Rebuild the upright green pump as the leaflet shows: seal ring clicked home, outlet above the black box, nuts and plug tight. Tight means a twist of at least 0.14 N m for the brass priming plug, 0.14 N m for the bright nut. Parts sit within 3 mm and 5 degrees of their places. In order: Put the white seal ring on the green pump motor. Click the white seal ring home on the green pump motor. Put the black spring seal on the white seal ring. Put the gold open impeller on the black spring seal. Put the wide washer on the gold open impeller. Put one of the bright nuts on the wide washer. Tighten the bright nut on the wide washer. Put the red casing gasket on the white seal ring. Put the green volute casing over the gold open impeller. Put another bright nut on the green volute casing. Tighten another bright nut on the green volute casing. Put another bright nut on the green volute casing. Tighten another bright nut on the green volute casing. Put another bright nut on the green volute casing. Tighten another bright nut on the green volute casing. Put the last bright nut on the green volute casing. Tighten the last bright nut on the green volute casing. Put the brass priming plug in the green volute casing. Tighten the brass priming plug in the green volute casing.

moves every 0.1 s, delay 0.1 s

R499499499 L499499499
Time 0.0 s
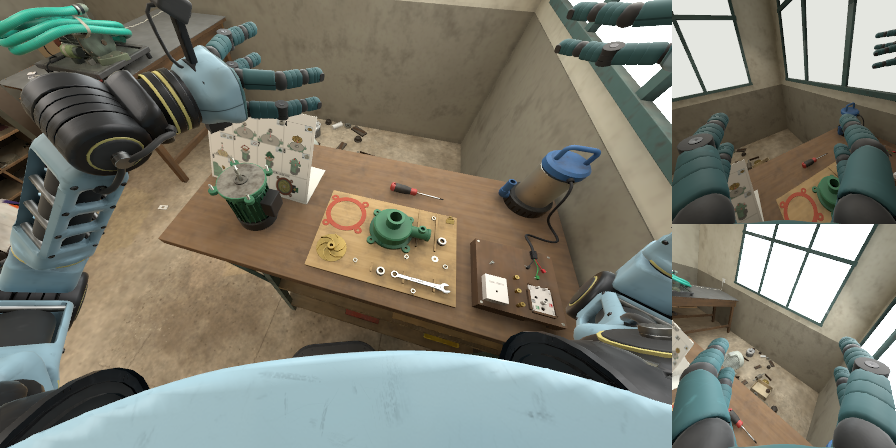C557 R590519339482507598591464520111t519434631i519566631m481566631r481434631e609588267 L482535338569507572571514431112t519566631i519434631m481434631r481566631e394581270

R499510503498499500500 L492500501500498500500
R499528509494497499500 L481500505500495500500
R498546516489495499500 L469500508500492500500
R498559521486494499500 L458499510500489500500
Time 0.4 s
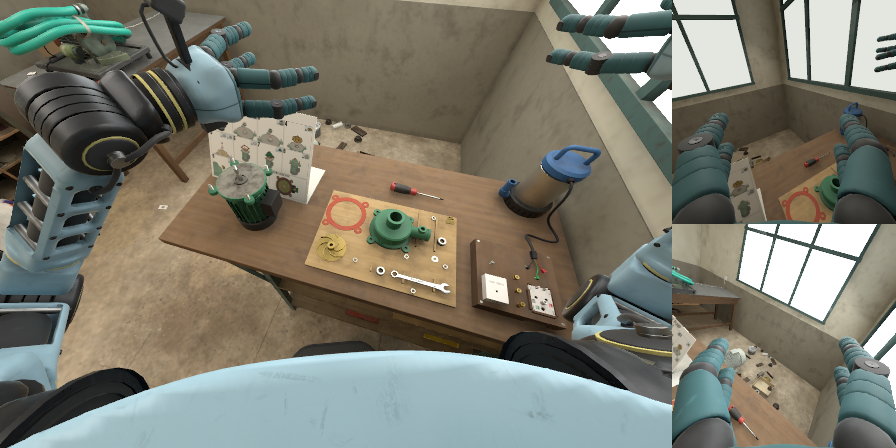C557 R590523341480511597591464522111t519434631i519566631m481566631r481434631e608589266 L479535339567507574573514433112t519566631i519434631m481434631r481566631e393580269

R498566523484493499500e488520485 L450499511500486500500
R498570523483493499500e488518486 L443499511500484500500
R496571521483492499500 L438499509500483500500
R495572517483492499500 L433500507500482500500
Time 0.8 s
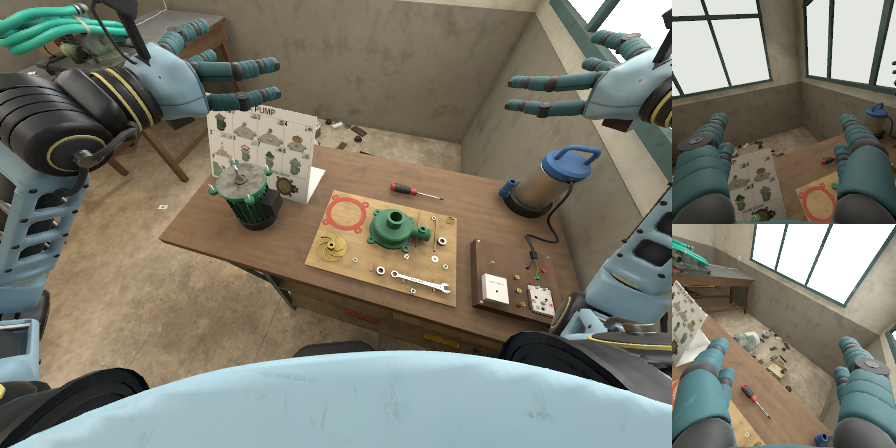C557 R589544349473527593588468535111t519434631i519566631m481566631r481434631e605596261 L464535343556507583582514444112t519566631i519434631m481434631r481566631e387579261

R493573510483491499500 L430500504500481500500e482493459
R492574502483491500500 L427499500501480500500e487497459
R490574494483491500500 L426499496501480501500e493503461
R487573486483490500500 L425500493500480501500e499510465
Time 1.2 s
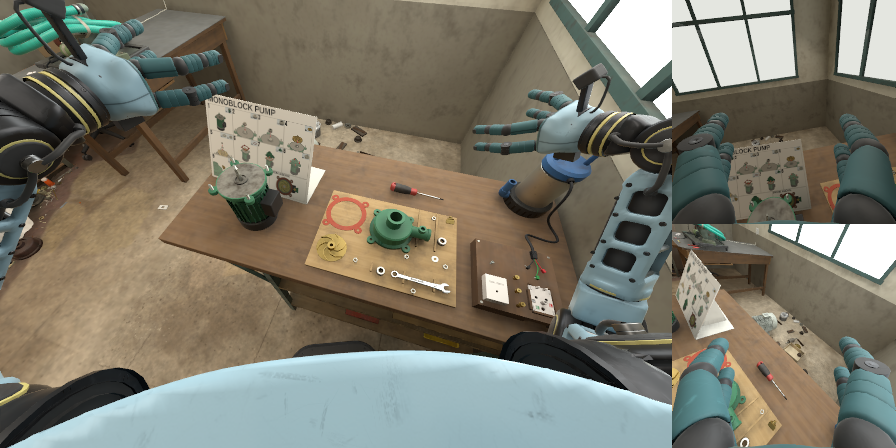C557 R587568352464543583584475549111t519434631i519566631m481566631r481434631e602600255 L441535345538507592591513461112t519566631i519434631m481434631r481566631e381576249

R486571480484490500500 L426500489500479501500
R485570476484490501500e488512472 L426500486500479500500
R486568475485490501500e489510474 L429500482500480500500
R488566477485491501500e490508478 L433500480500481500500
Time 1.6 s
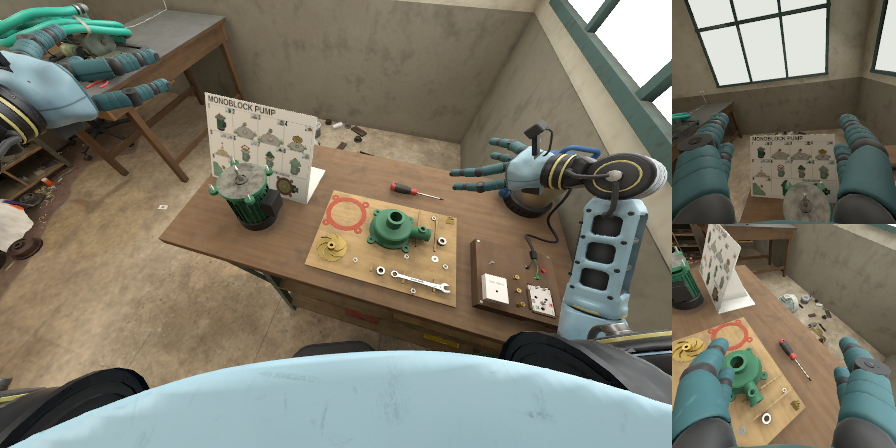C557 R582591346456556570578485561111t519434631i519566631m481566631r481434631e598604247 L418535343518506598597514481112t519566631i519434631m481434631r481566631e382581238

R490561481486491501500 L438501478499482500500
R493554487488492502500 L443501477499483500500
R496544492491494501500 L449501477499484500500
R498534496493495501500 L456500478500486500500
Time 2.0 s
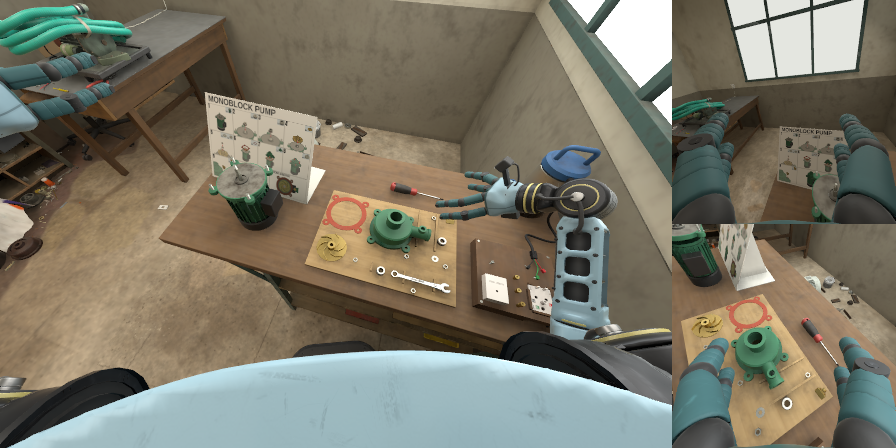C557 R579612341448564556571497570111t519434631i519566631m481566631r481434631e596606240 L396535336499507600599514500112t519566631i519434631m481434631r481566631e386588231

R500522498 L468500483500489500500
R500512498 L480500489
hold
R501501499499500500500
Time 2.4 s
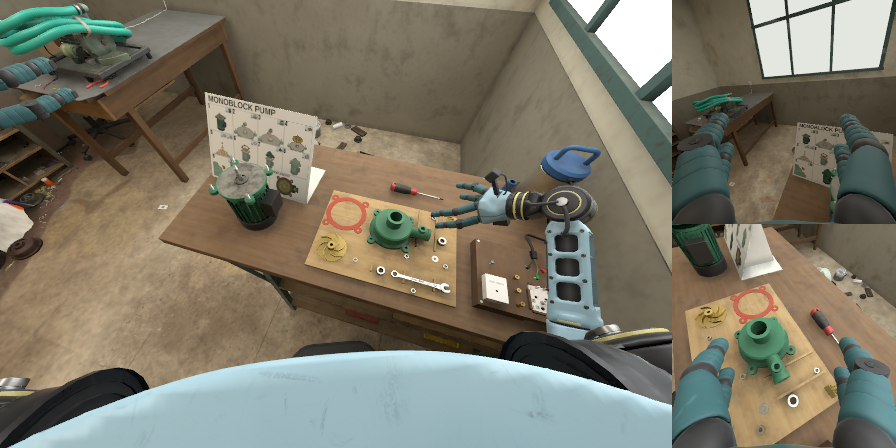C557 R579618340446566552570500572111t519434631i519566631m481566631r481434631e596606240 L388535332490507599599514509112t519566631i519434631m481434631r481566631e388590229

hold
hold
R500500499
hold
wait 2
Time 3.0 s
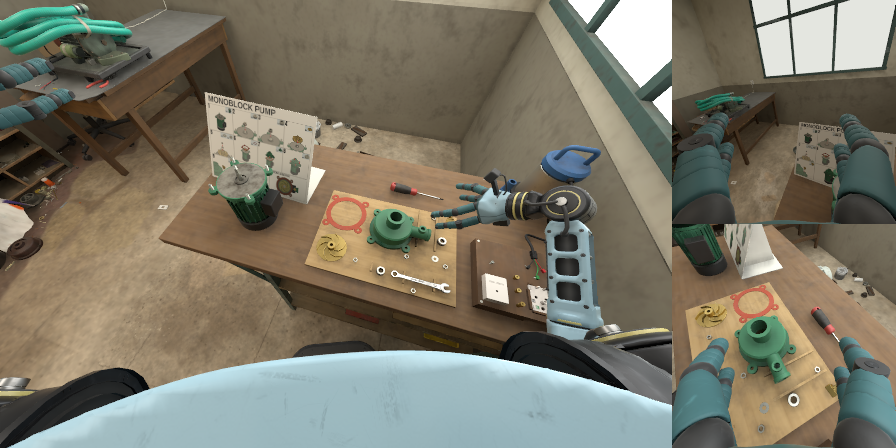C557 R579618340446566552570500572111t519434631i519566631m481566631r481434631e596606240 L388535332489507599599514510112t519566631i519434631m481434631r481566631e388590229

hold
R500499499 L501499498
R501499498
hold
hold
R500499499
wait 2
R505514498499497499500t500507500i500493500m500493500r500507500e498501501 L500499498
R509529498498495497500t500512500i500488500m500488500r500512500
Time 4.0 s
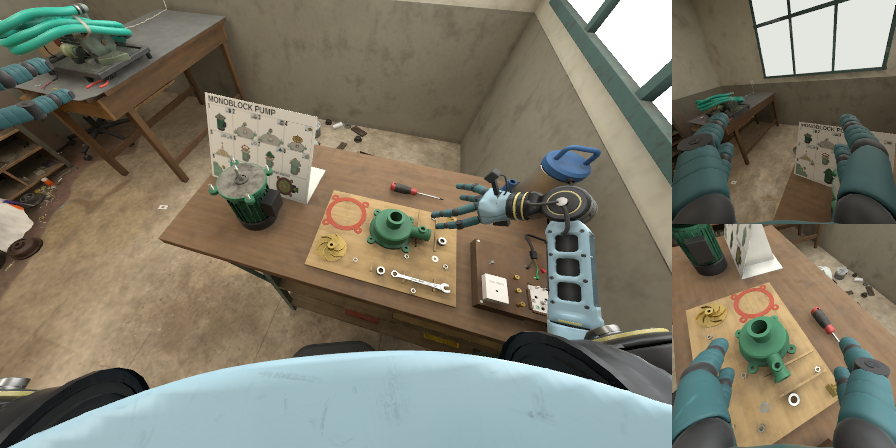C557 R579618340446566552570500572111t519434631i519566631m481566631r481434631e596606240 L388535332489507599599514510112t519566631i519434631m481434631r481566631e388590229

R513544497497492496500t500511500i500489500m500489500r500511500
R515551497497491495500t500511499i500489499m500489499r500511499
R515552497496491495500t500511500i500489500m500489500r500511500e502499506
R514549497497492495500t500511500i500489500m500489500r500511500
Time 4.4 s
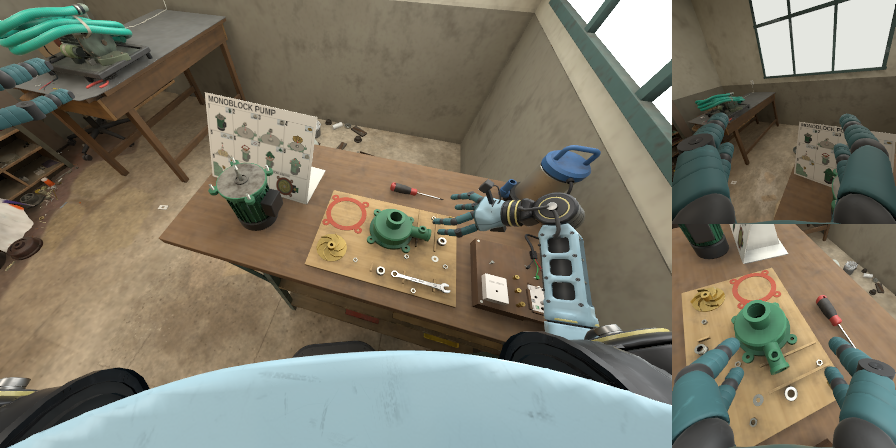C557 R582631339445570545563500577086t519449631i519552631m481552631r481448631e596606241 L388535332489507599599514510112t519566631i519434631m481434631r481566631e388590229

R512543497497493496500t500512500i500488500m500488500r500512500
R510537497497494496500t500512500i500489500m500489500r500511500
R508528497498495497500t500512500i500489500m500489500r500511500
R505521498499496498500t500506500i500488500m500488500r500512500
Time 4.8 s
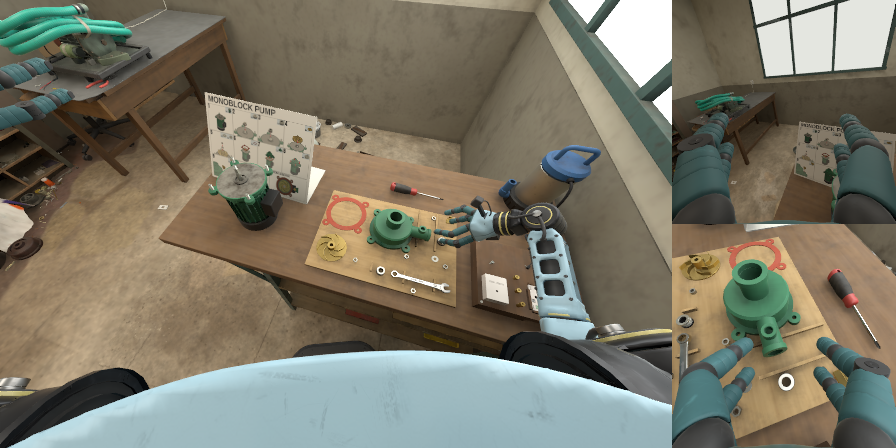C557 R586645338444574538557500582058t519464631i519539631m481539631r481461631e597605244 L388535332489507599599514510112t519566631i519434631m481434631r481566631e388590229

Rt500505500i500495500m500495500r500505500
R502506499499499499500t500504500i500495500m500495500r500505500
R501502499t500504499i500495499m500495499r500505499
Rt500511497i500483496m500483496r500517496
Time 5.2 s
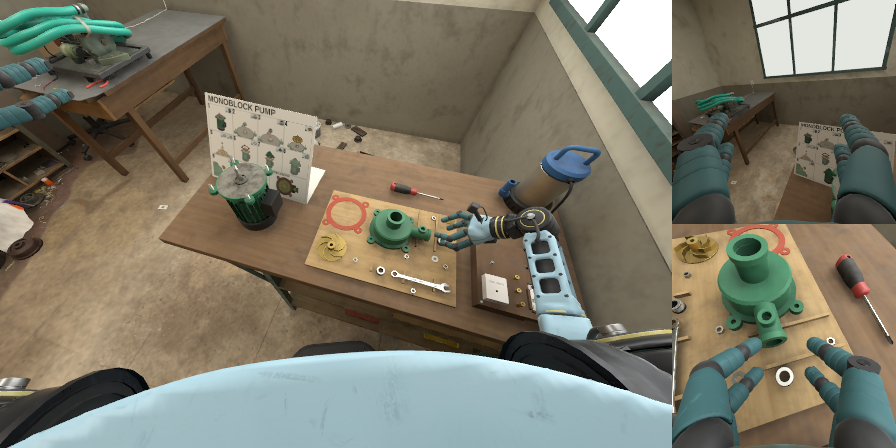C557 R587649338444575536554500584043t519471631i519531631m481531631r481469631e597605245 L388535332489507599599514510112t519566631i519434631m481434631r481566631e388590229

Rt500504499i500495499m500495499r500505499
Rt500498501i500502501m500502501r500498501
hold
Ri500505501m500505501r500495501
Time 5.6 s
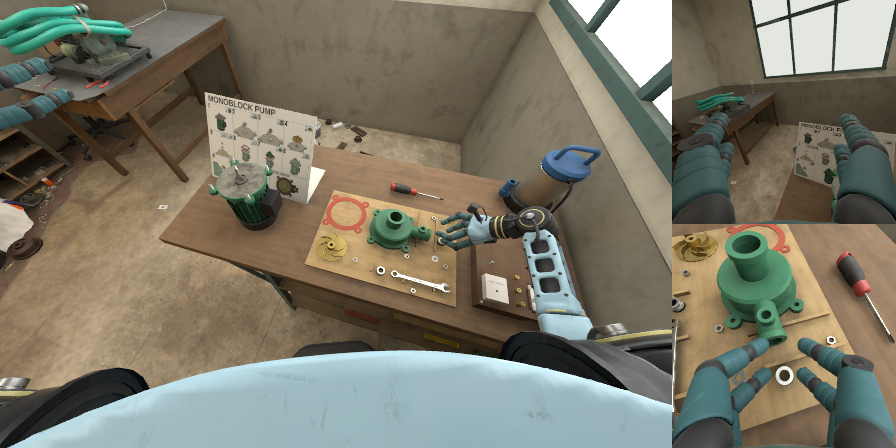C557 R587649338444575536555500584034t519474631i519525631m481525631r481475631e597605245 L388535332489507599599514510112t519566631i519434631m481434631r481566631e388590229

hold
hold
hold
R501508499
R501516499
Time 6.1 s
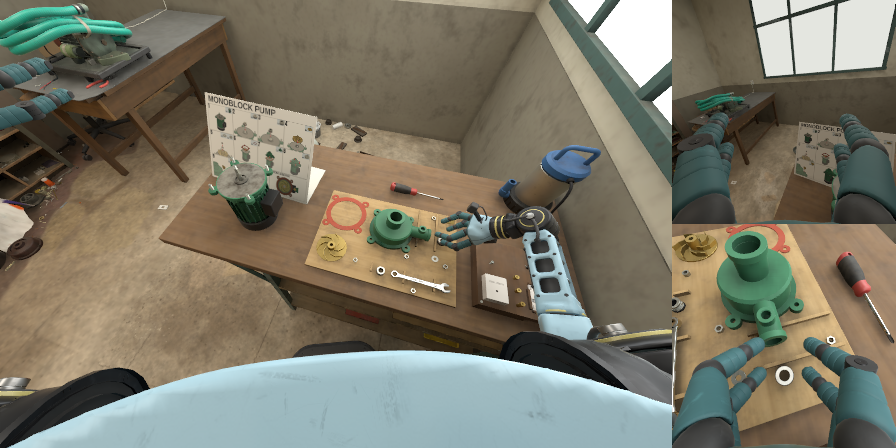C557 R587650338444575536555500584039t519472631i519528631m481528631r481472631e597605245 L388535332489507599599514510112t519566631i519434631m481434631r481566631e388590229

R501521499501500500500
R500520499e493504502
R500516498e493504502
R500512499
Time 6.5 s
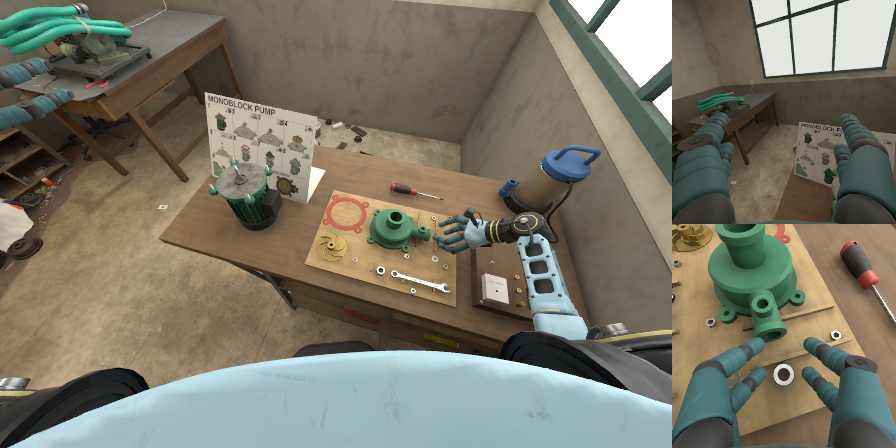C557 R587656338444575536554500584039t519472631i519528631m481528631r481472631e596606245 L388535332489507599599514510112t519566631i519434631m481434631r481566631e388590229

hold
hold
hold
R500501499t500505500i500495500m500495500r500505500
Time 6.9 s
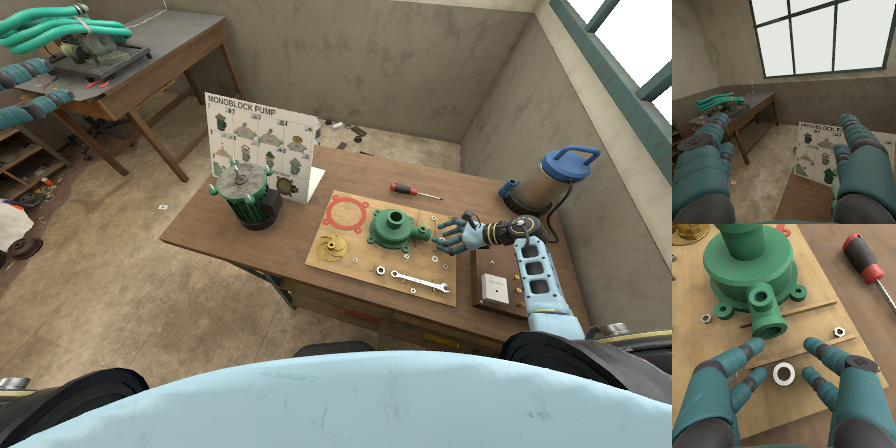C557 R588658338444575536554500584039t519472631i519528631m481528631r481472631e595607246 L388535332489507599599514510112t519566631i519434631m481434631r481566631e388590229

hold
Rt500505500i500495500m500495500r500505500
Rt500505500i500495500m500495500r500505500
Rt500505500i500495500m500495500r500505500
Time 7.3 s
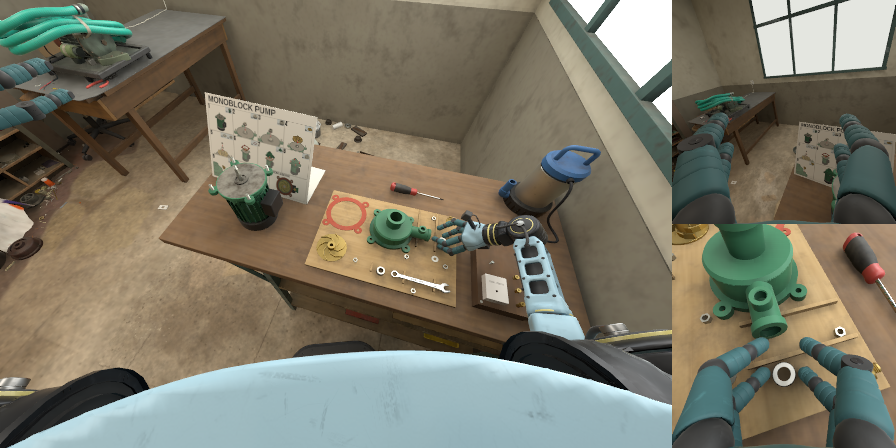C557 R587658338444575536555500584028t519478631i519523631m481523631r481477631e595607246 L388535332489507599599514510112t519566631i519434631m481434631r481566631e388590229

Rt500505500i500495500m500495500r500505500
Rt500505500i500495500m500495500r500505500
Rt500505500i500495500m500499500r500499500
Rt500505500i500495500r500499500
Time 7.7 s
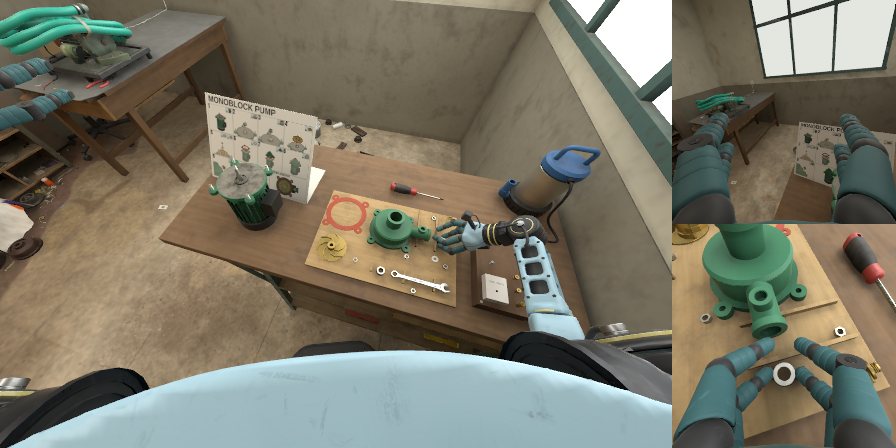C557 R587658338444575536555500584016t519485631i519517631m481520632r481480631e595607246 L388535332489507599599514510112t519566631i519434631m481434631r481566631e388590229

Rt500505500i500495500
Rt500505500i500495500
Rt500505500i500495500
Rt500505500i500495500
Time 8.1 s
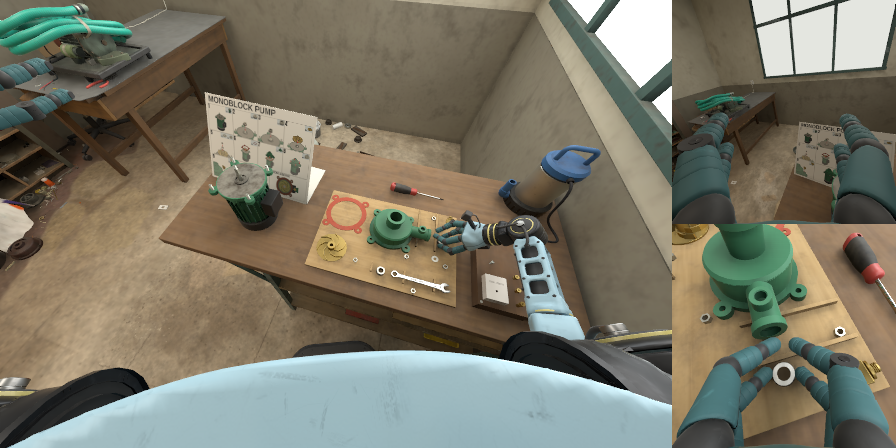C557 R587658338444575536555500584005t519490631i519512631m481520631r481479631e595607246 L388535332489507599599514510112t519566631i519434631m481434631r481566631e388590229

Rt500505500i500495500
Ri500495500
Rt500501499i500498499m500496499r500503499
Rt500504497i500493496m500491497r500508497
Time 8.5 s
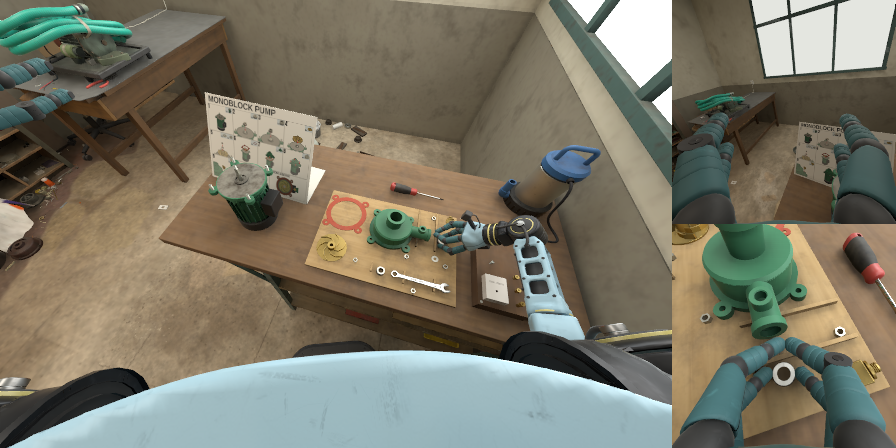C557 R587658338444575536555500584000t519494632i519508632m481520631r481479631e595607246 L388535332489507599599514510112t519566631i519434631m481434631r481566631e388590229

Rt500503498i500496497m500494498r500506498
hold
Rr500505499
hold
hold
hold
hold
hold
hold
hold
hold
hold
Rt500502499
hold
hold
Ri500497499
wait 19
R500498499
R500496499
R500492499
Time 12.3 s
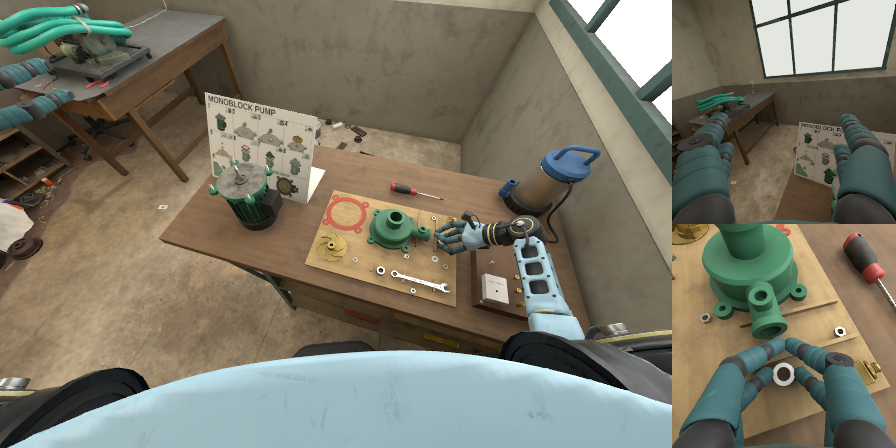C557 R587658338444575536555500584000t519495630i519508630m481519631r481480631e595607246 L388535332489507599599514510112t519566631i519434631m481434631r481566631e388590229

R500487499
R500483499
R500482499
R500484500
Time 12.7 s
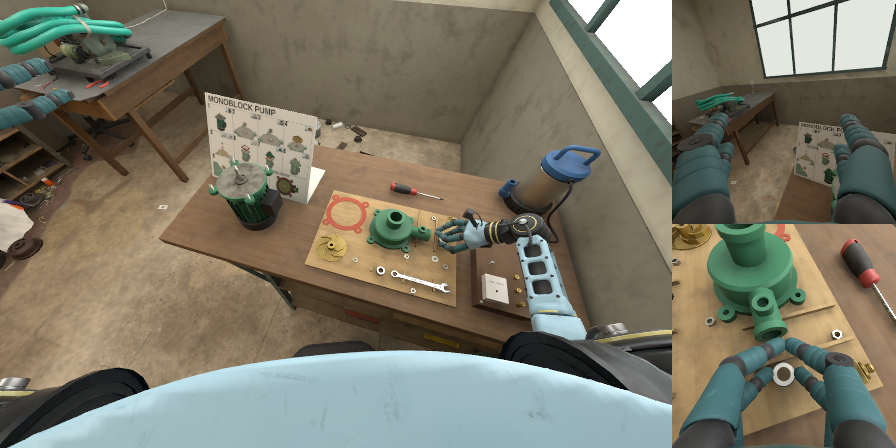C557 R587655338445575536555500584000t519495630i519508630m481519631r481480631e596606245 L388535332489507599599514510112t519566631i519434631m481434631r481566631e388590229

R500489500
hold
hold
hold
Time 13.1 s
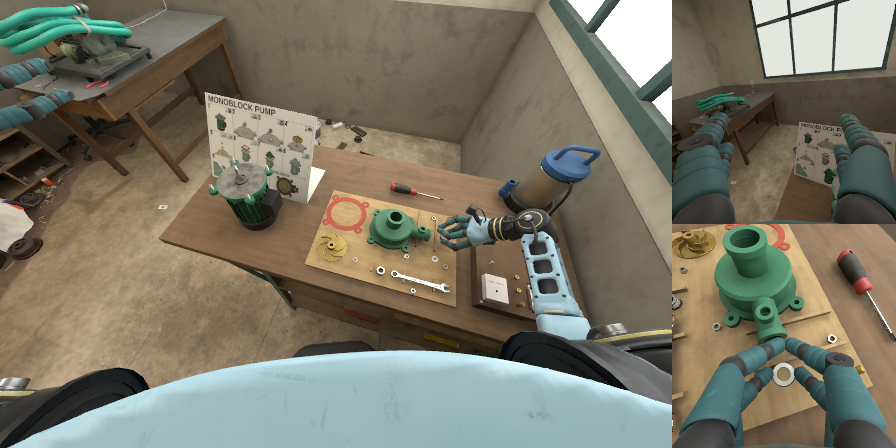C557 R587651338444575536555500584000t519495630i519508630m481519631r481480631e597605245 L388535332489507599599514510112t519566631i519434631m481434631r481566631e388590229

hold
hold
R500499499
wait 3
R500484499
R501467499e506496499
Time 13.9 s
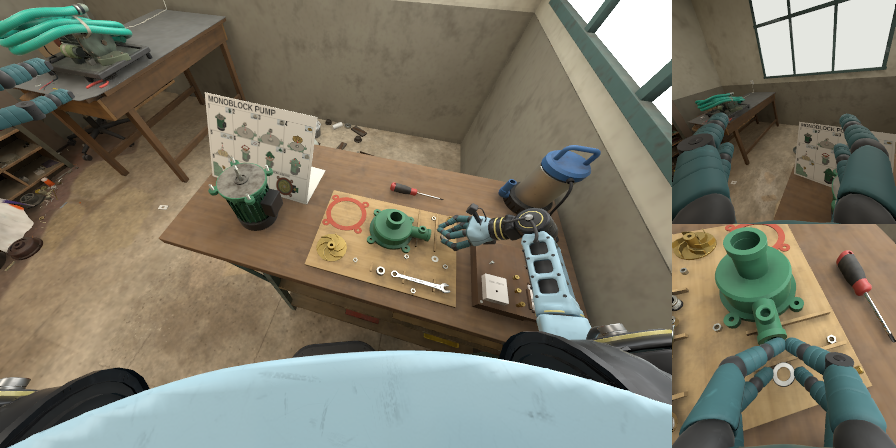C557 R587650338444575536555500584000t519495630i519508630m481519631r481480631e597605244 L388535332489507599599514510112t519566631i519434631m481434631r481566631e388590229

R500449499e509494500
R500438498e512492502
R500433499e514490505
R500430499e515488509
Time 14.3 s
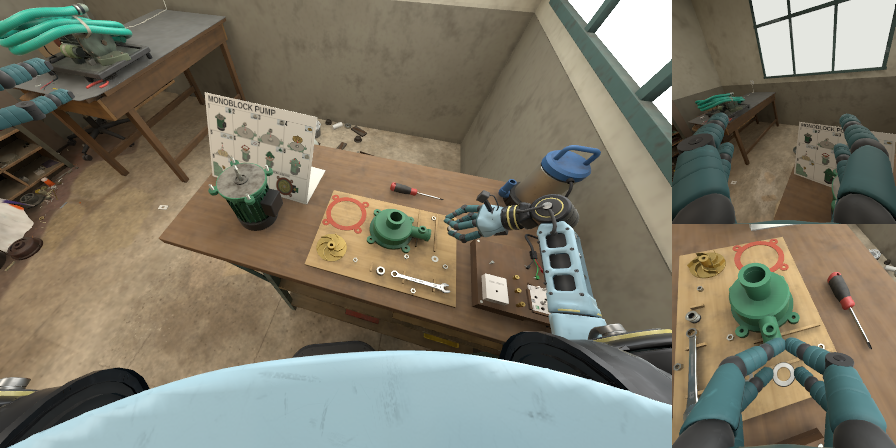C557 R588632338445575537555499584000t519495630i519508630m481519631r481480631e601603244 L388535332489507599599514510112t519566631i519434631m481434631r481566631e388590229

R499430499e515486513
R499429499e516485516
R500430499e516483519
R500432498
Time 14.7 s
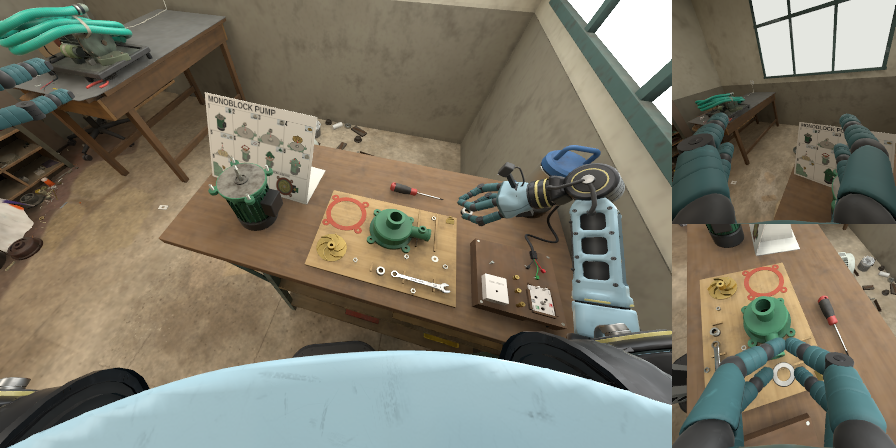C557 R587610338445575537555499584000t519495630i519508630m481519631r481480631e605598248 L388535332489507599599514510112t519566631i519434631m481434631r481566631e388590229

R500439498e522475516
R500448498e522473512
R500459498
R500469499
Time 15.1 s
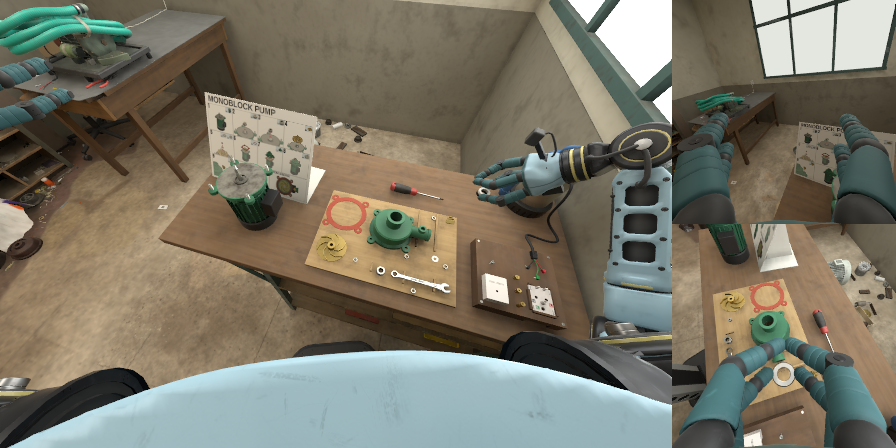C557 R587593338445575536555500584000t519495630i519508630m481519631r481480631e612591253 L388535331489507599599514510112t519566631i519434631m481434631r481566631e388590229

R500480499
hold
hold
hold
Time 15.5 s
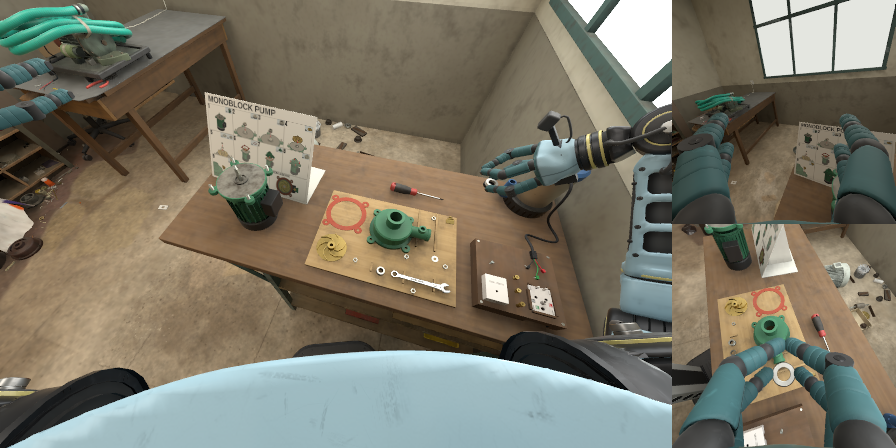C557 R587588338445575536555500584000t519495630i519508630m481519631r481480631e613589254 L388535332489507599599514510112t519566631i519434631m481434631r481566631e388590229

hold
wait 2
B500501500
B500508500
B499519500
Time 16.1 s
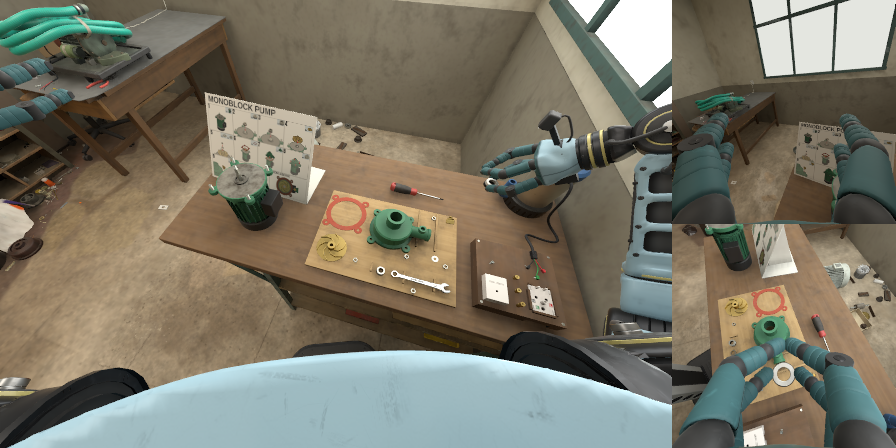C557 R587588338444575536555500584000t519495630i519508630m481519631r481480631e612589254 L388535331489507599598514510112t519566631i519434631m481434631r481566631e387590229

B499532499
B499544499
B499553499
B498558499
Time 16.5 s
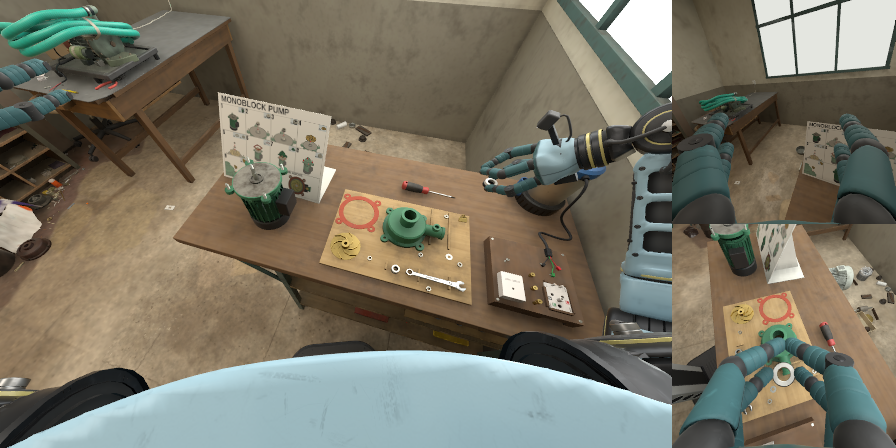C557 R586588338444575536554500584000t519495630i519508630m481519631r481480631e615589254 L387535331489507599598514510112t519566631i519434631m481434631r481566631e390590229

B498560499
B498559499
B499555500
B499549500
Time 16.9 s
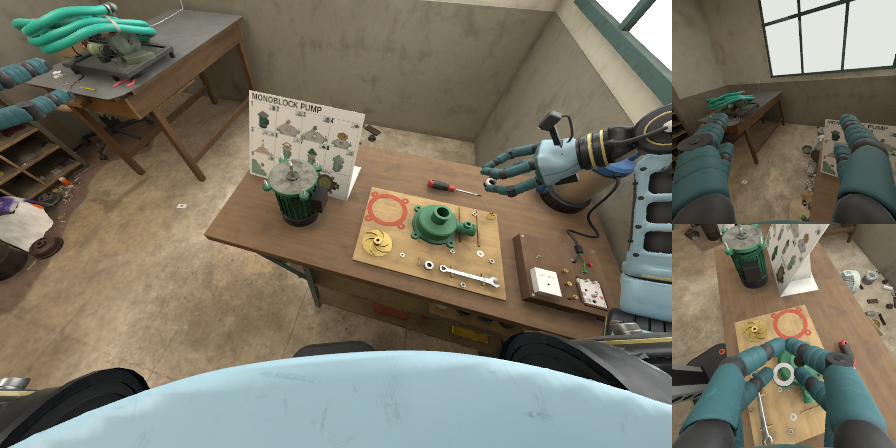C557 R588588338444575536555500584000t519495630i519508630m481519631r481480631e614589254 L388535332489507599599514510112t519566631i519434631m481434631r481566631e388590229

B499540499
B499528499
B499515500
hold
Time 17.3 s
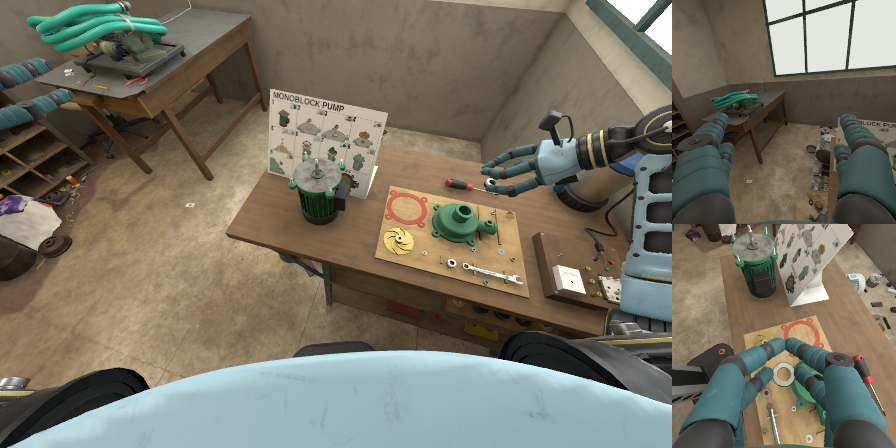C557 R588588338445575537555499584000t519495630i519508630m481519631r481480631e615589254 L388535332489507599599513510112t519566631i519434631m481434631r481566631e390590229

hold
hold
hold
hold
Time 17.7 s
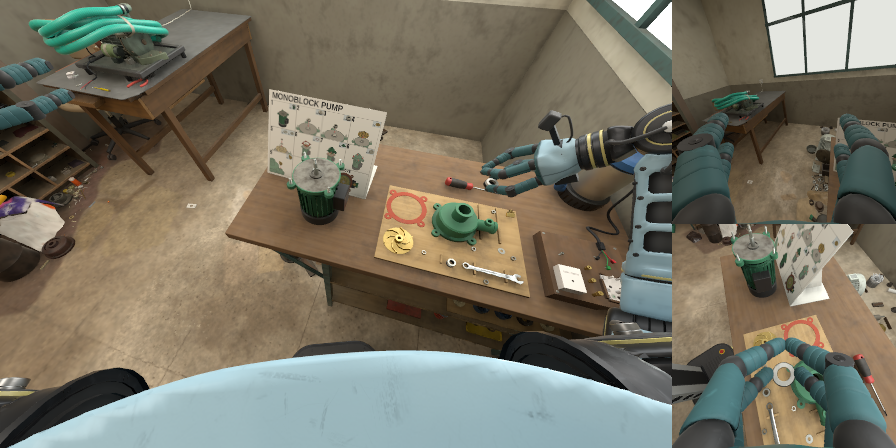C557 R587588338444575536555500584000t519495630i519508630m481519631r481480631e612589254 L388535332489507599598514510112t519566631i519434631m481434631r481566631e387590229

hold
hold
R501500499
hold
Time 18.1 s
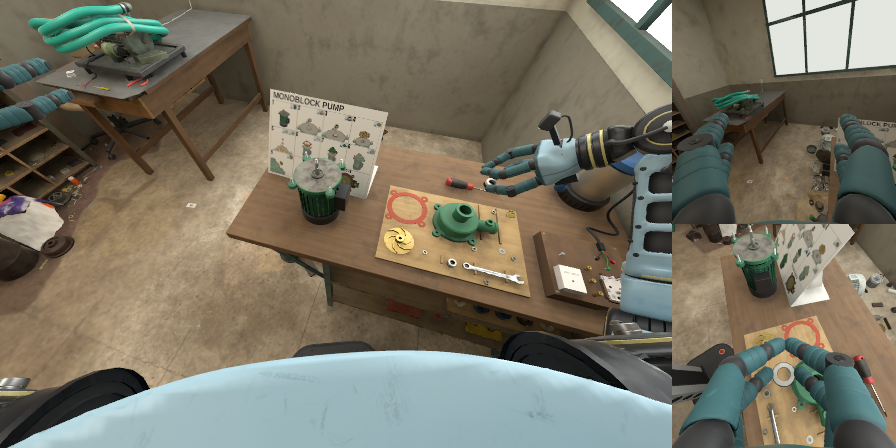C557 R587588338444575536555500584000t519495630i519508630m481519631r481480631e613589254 L388535331489507599599514510112t519566631i519434631m481434631r481566631e388590229

hold
hold
hold
hold
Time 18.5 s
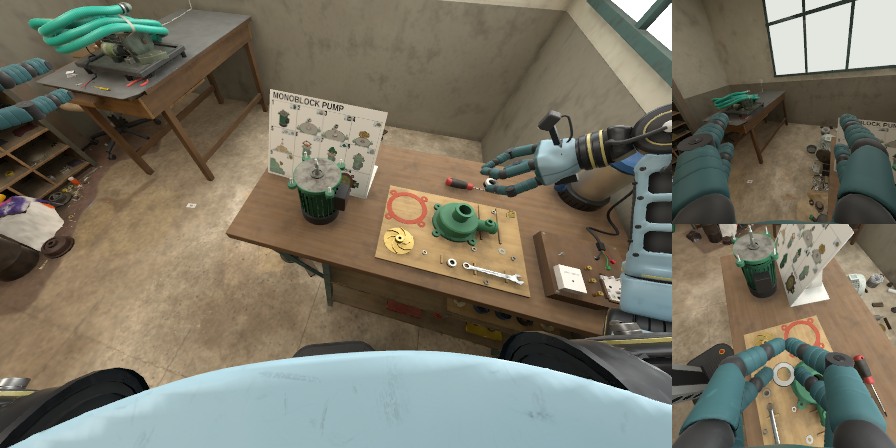C557 R587588338444575536555500584000t519495630i519508630m481519631r481480631e613589254 L388535331489507599599514510112t519566631i519434631m481434631r481566631e388590229

Ri500496499
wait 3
R483501505500502500500
R466503511500503500500
R449504517500505500500
